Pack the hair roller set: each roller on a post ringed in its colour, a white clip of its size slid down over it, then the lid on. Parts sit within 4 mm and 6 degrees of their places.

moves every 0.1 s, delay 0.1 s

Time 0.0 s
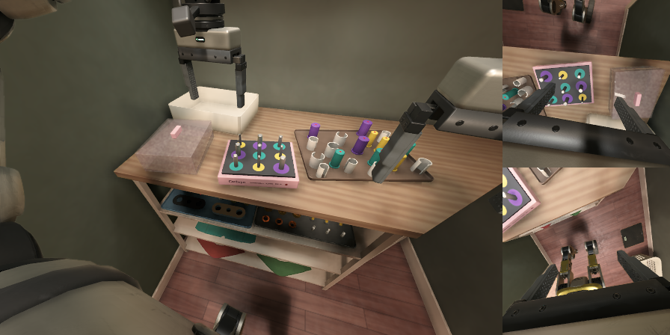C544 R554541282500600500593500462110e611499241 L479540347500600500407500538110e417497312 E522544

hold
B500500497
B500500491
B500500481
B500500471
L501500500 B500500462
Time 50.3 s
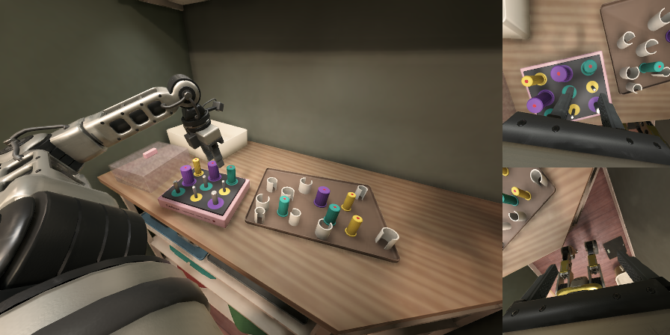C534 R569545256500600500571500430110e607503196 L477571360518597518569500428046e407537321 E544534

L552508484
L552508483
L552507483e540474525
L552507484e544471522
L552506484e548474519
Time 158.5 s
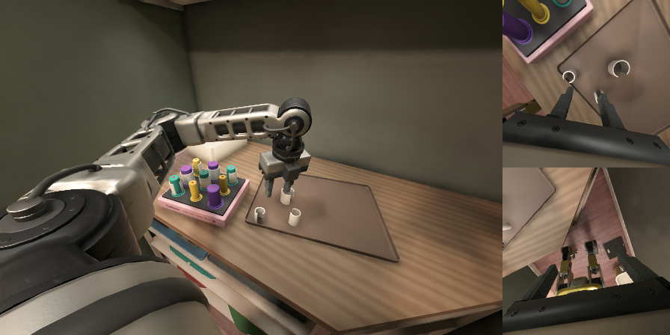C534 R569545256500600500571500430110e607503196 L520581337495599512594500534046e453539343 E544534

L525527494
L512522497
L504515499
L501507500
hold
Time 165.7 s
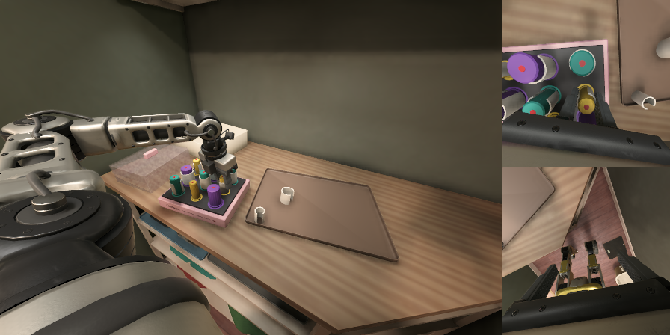C534 R569545256500600500571500430110e607503196 L477591359509599512578500438030e407534322 E544534

hold
L500499500
L500497501
L500489500
L500479499
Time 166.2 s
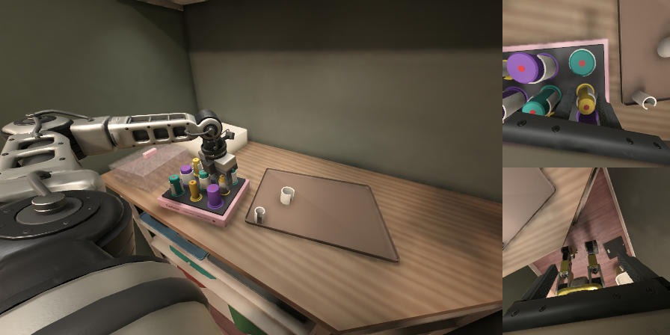C534 R569544256500600500571500430110e607503196 L477590359509599511578500438040e407534321 E544534

L502466498
L506459496500498500500
L518469486499497500500
L531485475499496500507
L538501470500496500500
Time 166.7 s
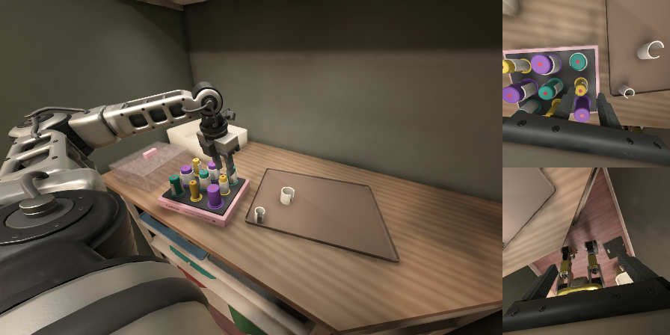C534 R569545256500600500571500430110e607503196 L482574354509599511580500440040e412534326 E544534

Re500500500 L538513470500496500500e527503521
L537521471500496500500e529503520
L534525473500496500500
L525530479499497500500
L515531487499498500500
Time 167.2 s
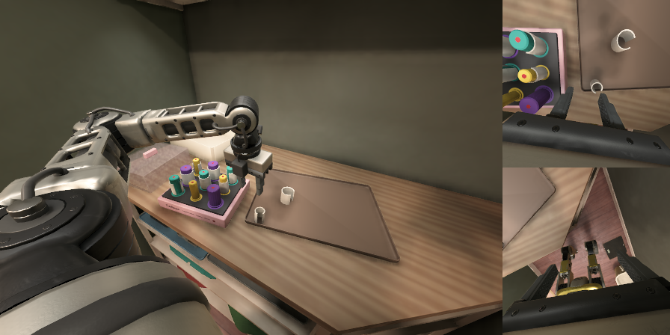C534 R569545256500600500571500430110e607503196 L501581340507599512584501446047e425536335 E544534

L507525494
L502515498
L500507500
hold
hold
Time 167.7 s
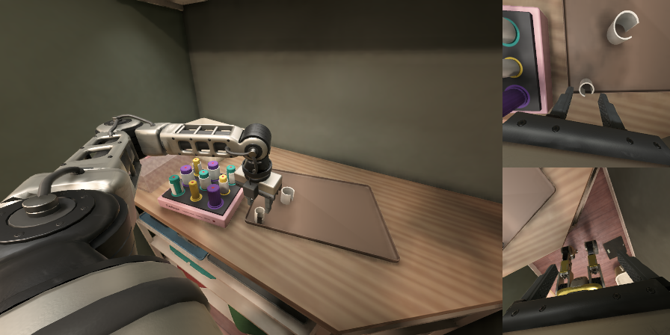C534 R569545256500600500571500430110e607503196 L505592336507599512585500447047e429540337 E544534

hold
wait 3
L501507501501499499500
L501514502
L501519502
L501521502
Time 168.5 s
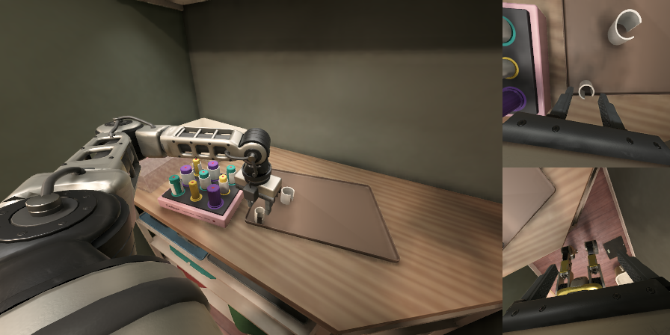C534 R569545256500600500571500430110e607503196 L505596337508599513586500448047e429541337 E544534

L501516502
L501510501
L501505500
hold
hold
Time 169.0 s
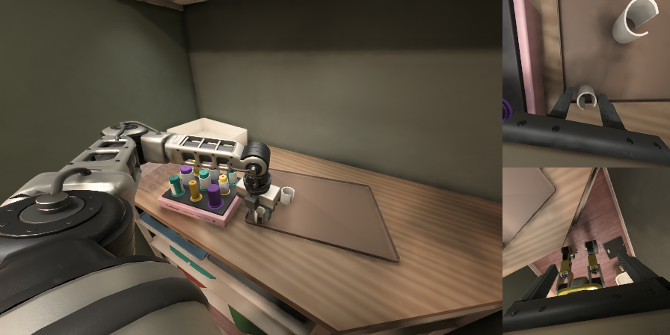C534 R569545256500600500571500430110e607503196 L506603337508599513586500448047e430543337 E544534

L500500500500500500480
hold
hold
hold
L500498500
L500490500
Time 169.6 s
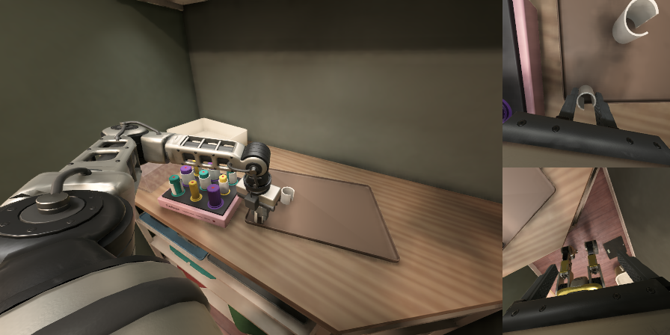C534 R569545256500600500571500430110e607503196 L506603337508599513586500448030e430543337 E544534

L500480500
L500468500
L499458501
L496453501
L491454502
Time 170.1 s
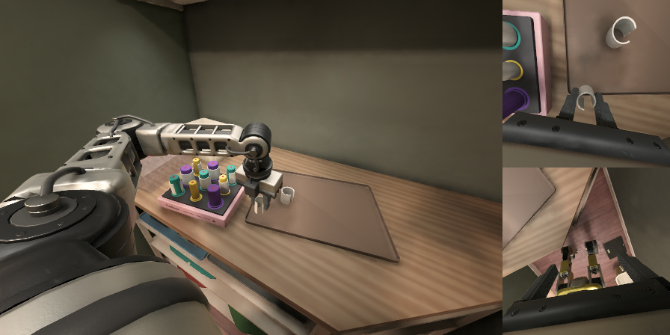C534 R569545256500600500571500430110e607503196 L505589338508599513586500448030e429540337 E544534

L478462506
L465473510
L456485512
L453493513
L452497513
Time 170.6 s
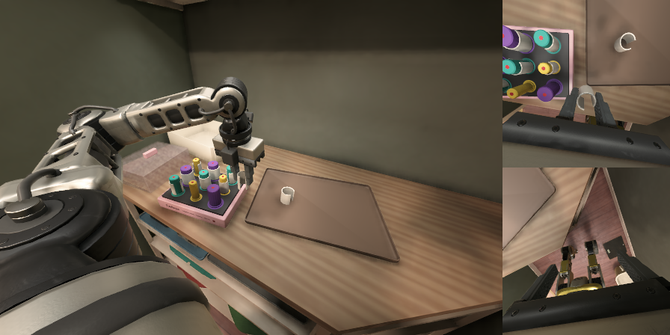C534 R569545256500600500571500430110e607503196 L491571341508599513586500448030e417534330 E544534

L452498514
L452498514e469500464
L453499513e474503466
L459502511
L467505509
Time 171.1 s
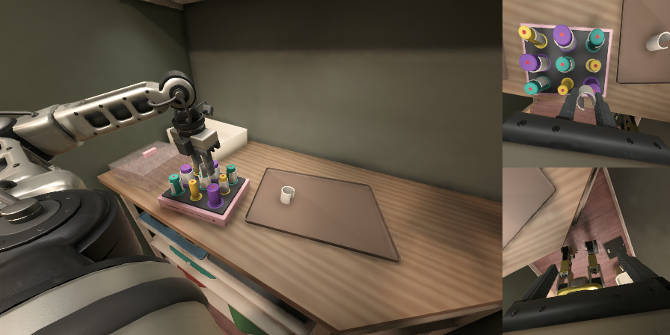C534 R569544256500600500571500430110e607502196 L462570350508599512586499448030e396533307 E544534

L479508506
L490508503
L497505501
hold
L500500500
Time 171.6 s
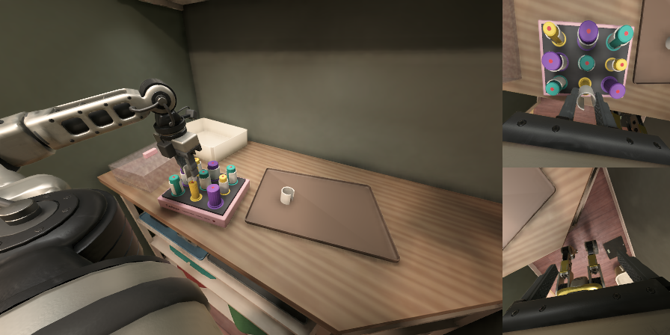C534 R569545256500600500571500430110e607503196 L454573352508599512586500448030e394533302 E544534

hold
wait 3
L500507500
L500515500
L500521500
L500524500
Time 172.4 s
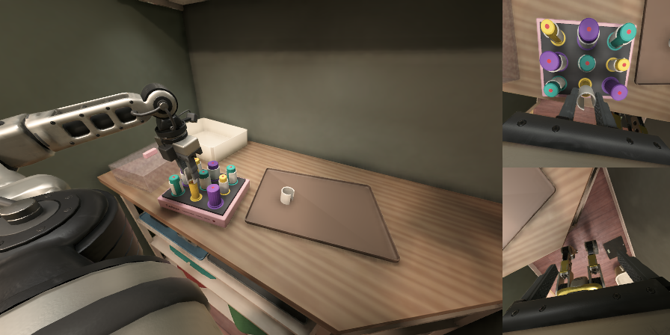C534 R569544256500600500571500430110e607503196 L454577352508599512586500448030e393532302 E544534

L500526500
L500526500
L500522500e500501500
L500518500e500504501
L500514500e500503501
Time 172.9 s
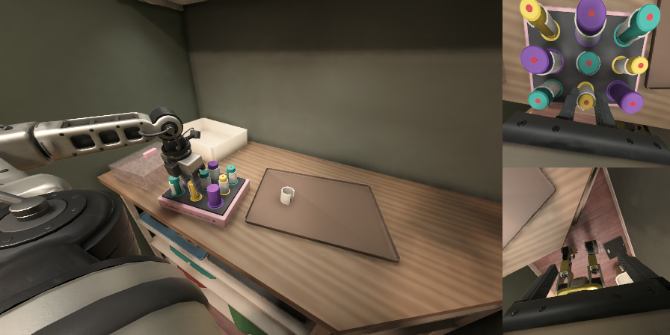C534 R569544256500600500571500430110e607502196 L454589352508599513586500448030e393532301 E544534

L500512500e501498501
L500513500e500499501
L500517500
hold
L500517499
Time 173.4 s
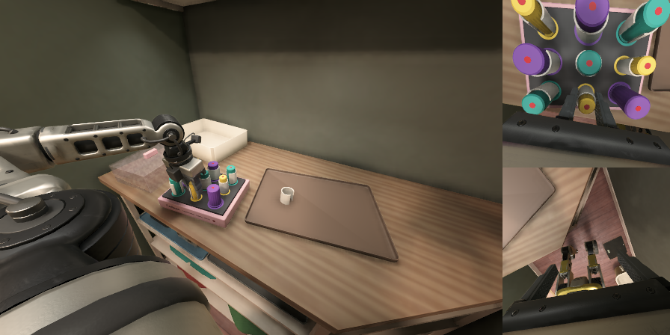C534 R569545256500600500571500430110e607503197 L454591353508599514586500448030e393532302 E544534

hold
hold
L500508499
L500501499497500500510
L500499499
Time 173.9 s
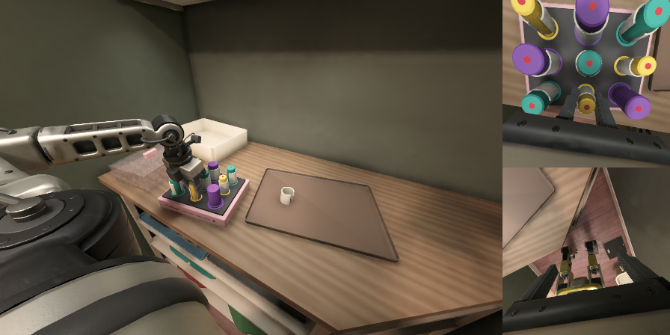C534 R569545256500600500571500430110e607503196 L454591352508599513586500448039e393532301 E544534

hold
hold
L500498500
L500490500
L500479500500501500500
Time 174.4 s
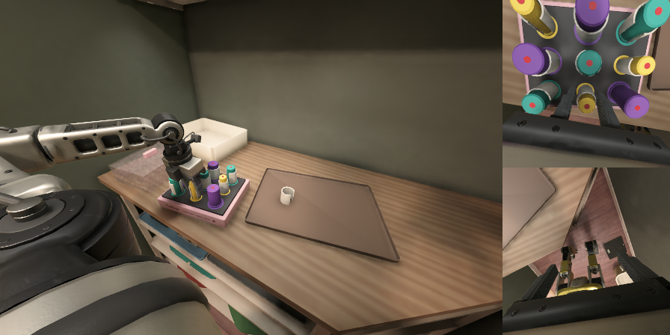C534 R569544256500600500571500430110e607503196 L454589352508599512586499448040e393532301 E544534

L502466501500503500500
L507458501500505500500
L519465502500511501500
L531477503500516501519
L538491504500518500500
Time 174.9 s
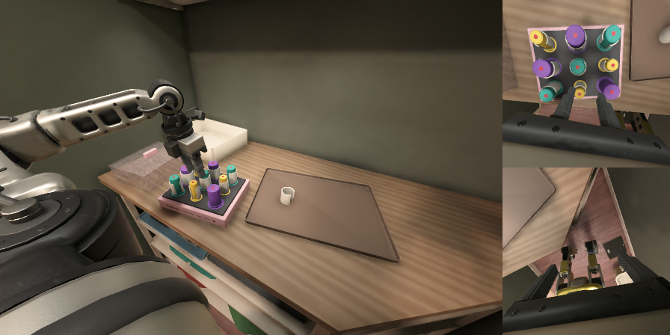C534 R569545256500600500571500430110e607503196 L462571353509599511576500435042e397532309 E544534

L540501504500518500500
L540505504500518500500
L539507504500518500500
L539508504500518500500
L539508504500518500500
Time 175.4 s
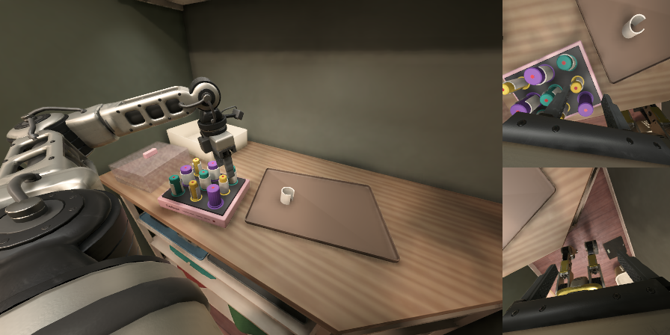C534 R569545256500600500571500430110e607503196 L484574355512599507549500413059e412534326 E544534

L539507504500518499500
L539507504500518499500
L539507504500518500500e532502520
L539507504500517500500e533501518
L539507504500517500500e535501516
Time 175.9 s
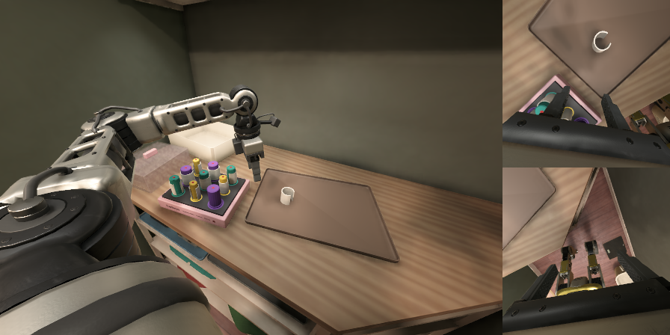C534 R569545256500600500571500430110e607503196 L506578357514599502517499401059e430536337 E544534

L539507504500518500500
L539510504501518500500
L538516504501516500500
L532523503500511499500
L523527502500506499500
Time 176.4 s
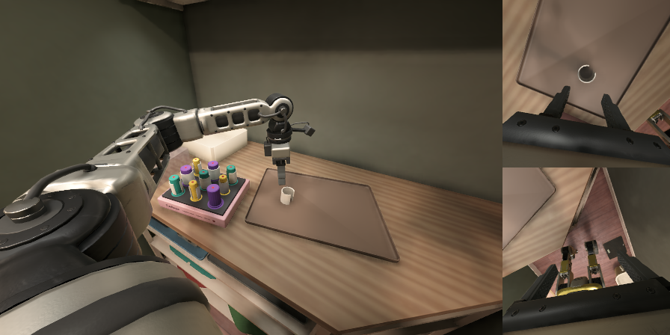C534 R569545256500600500571500430110e607503196 L526585359513599498487499401059e449539343 E544534

L511522501
L503515500500501500500
L500507500
hold
L500500500
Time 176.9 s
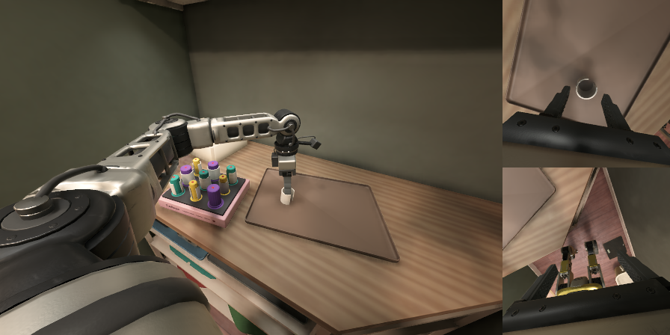C534 R569545256500600500571500430110e607503196 L530592359514599497484499401059e452542343 E544534

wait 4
L501507500
L502514501501500500500
L503519500
L503520499
L503516500
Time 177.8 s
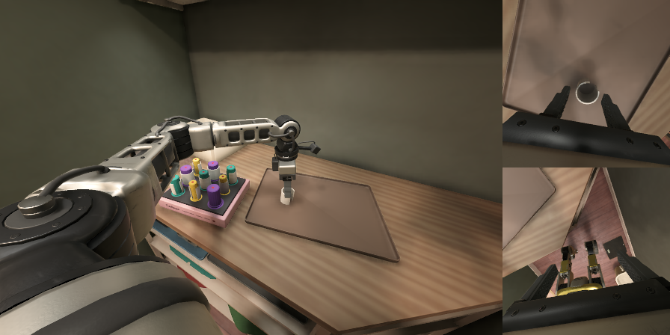C534 R569545256500600500571500430110e607503196 L530599359513599498484500401059e453544343 E544534

L501511500
hold
L500501500
hold
L500500500500499499480
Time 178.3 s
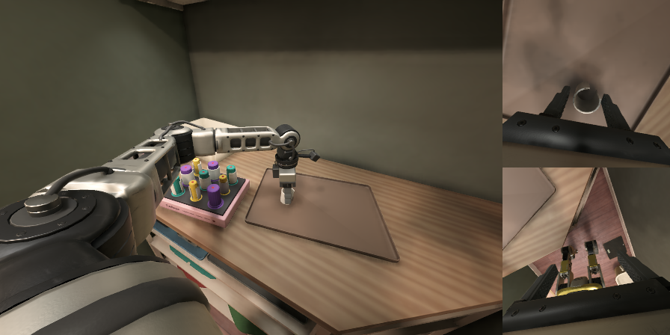C534 R569545256500600500571500430110e607503196 L531603359514599498484500401059e453545343 E544534

L500500500
L500500500500500500500
hold
L500495500
L498486500
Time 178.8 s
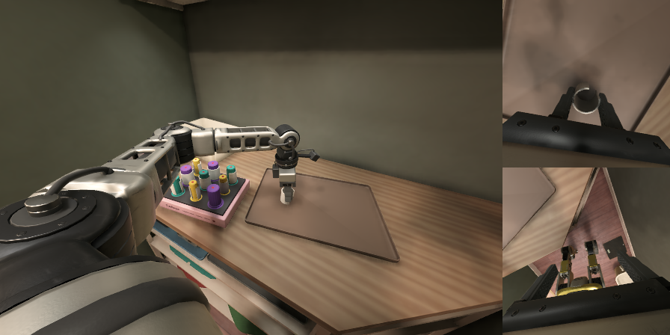C534 R569545256500600500571500430110e607503196 L531602359514599498485500401043e453545343 E544534

L493476499
L485467496500499500500
L475465494500497500500
L466469492500496500500
L460474491499494501500
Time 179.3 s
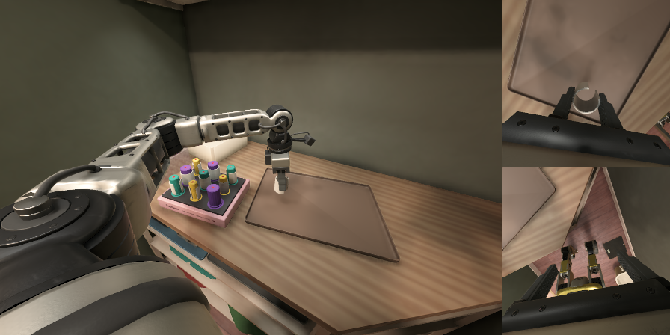C534 R569545256500600500571500430110e607503196 L523587357515599499488501401043e446541342 E544534

L457478489499494501500
L456479489500494500500
L455480490500493500500
L455480490499493501500
L456480489499494500500
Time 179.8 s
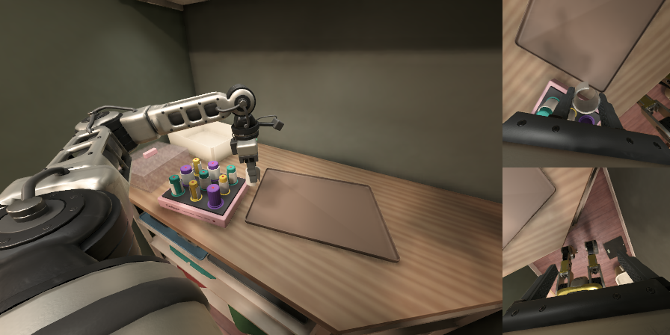C534 R569545256500600500571500430110e607503196 L496574351514599501501501400043e420535332 E544534

L456481489499494500500
L455483489500494501500
L459492491500495501500
L468507493
L480515495e483502481
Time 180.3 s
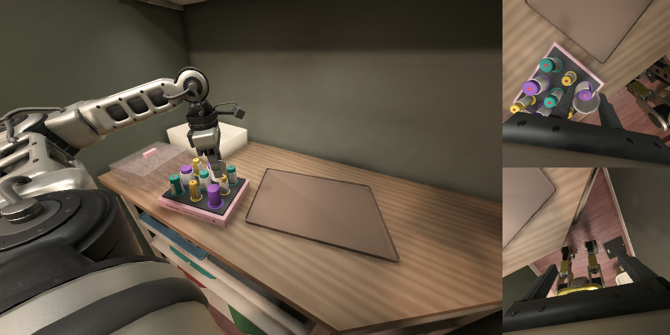C534 R569545256500600500571500430110e607503196 L474569346514599502511501401043e402533316 E544534

L491514498
L498509500
hold
L500501500
hold
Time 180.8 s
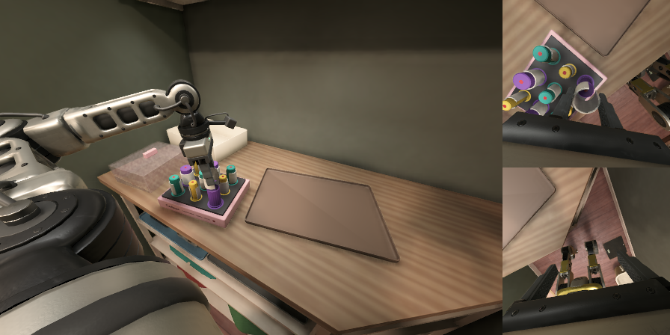C534 R569545256500600500571500430110e607503196 L471573345514599502510501401043e400533313 E544534

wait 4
L500507500500499499500
L500515499
L500521499499500499500
L501524500
L500526500500500500500
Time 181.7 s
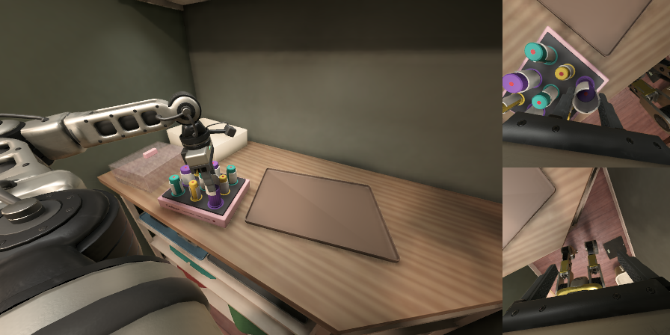C534 R569545256500600500571500430110e607503196 L471581345515599501511499401043e399533312 E544534

L500526500
L500522500
L500517500
L500513500
L500511500
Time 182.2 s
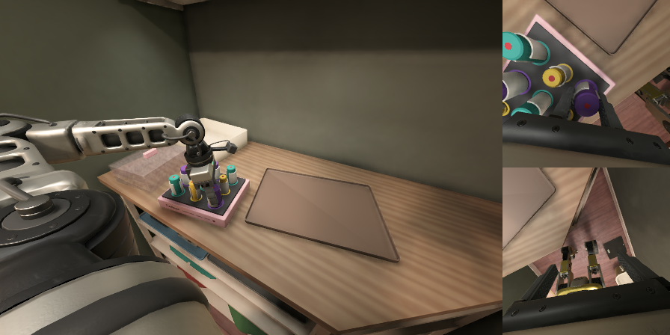C534 R569545256500600500571500430110e607503196 L471591345515599502511500401043e399532312 E544534

L500514500
L500518500
hold
L499518500
hold
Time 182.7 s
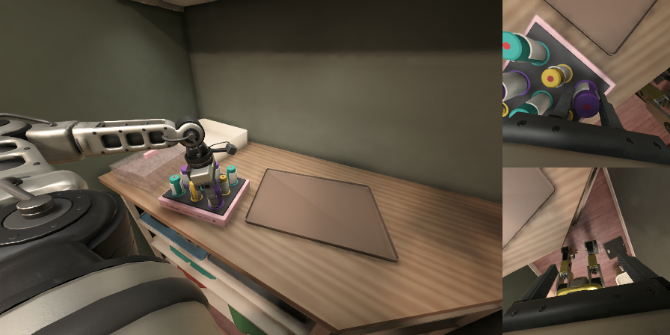C534 R569545256500600500571500430110e607503197 L471591346516599502511501401043e399532312 E544534

hold
L500508501
L500501501499500501510
L500499500
hold
L500499500
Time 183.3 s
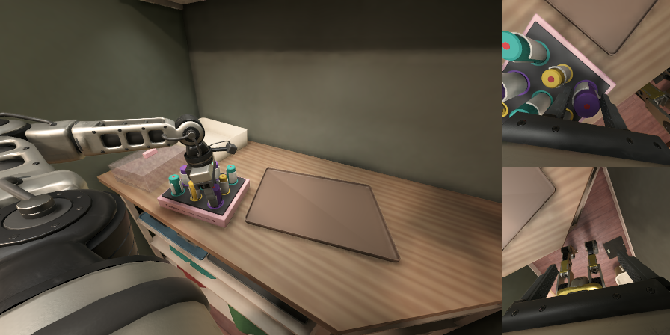C534 R569544256500600500571500430110e607502196 L472591345515599501511500401053e399532311 E544534

L500498501
L500490501
L500479500
L498466501500498500500
L494458504500496499500e499504499
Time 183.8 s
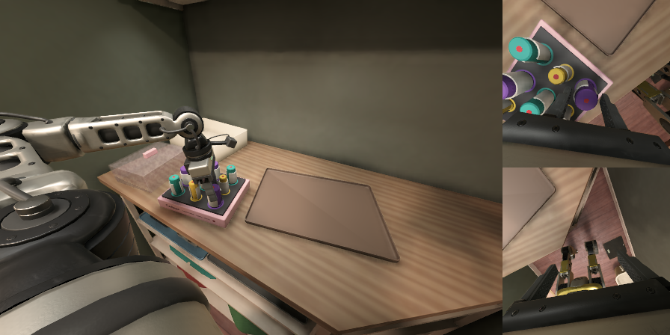C534 R569544256500600500571500430110e607503196 L471582345515599502512500401053e399532311 E544534

L483462512500492498500
L472472520501487497485
L465486526501484496500
L462496528501483495500
L460502529502483495500e490503481
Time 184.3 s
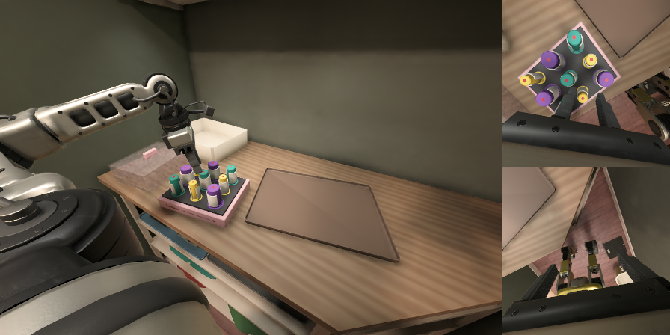C534 R569544256500600500571500430110e607503196 L456569356521598507536499407038e394533304 E544534

L459503529503483496500e493503485
L460503529503483496500e495502489
L460503529503483496500e496502491
L459503530503483497500
L460502530503483497500
